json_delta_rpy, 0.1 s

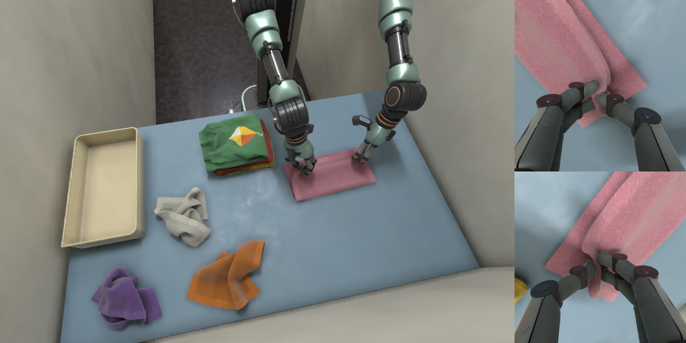R 662 -104 46, 24 22 -94, 63 71 33, 0, tips 0 -12 145, 12 5 148, -12 6 146. L 651 93 45, 18 -20 -96, -73 64 -26, 0, tips 0 4 145, 12 -9 147, -12 -10 146. Base. Camera 951 -309 760, -39 8 -92, 19 98 0

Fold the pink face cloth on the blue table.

{"right": {"position": {"x": -2.7, "y": -0.4, "z": -4.6}, "rotation": {"roll": -0.1, "pitch": 0.7, "yaw": 0.1}}, "left": {"position": {"x": -3.4, "y": -0.1, "z": -4.1}, "rotation": {"roll": -0.1, "pitch": 0.5, "yaw": 0.0}}}
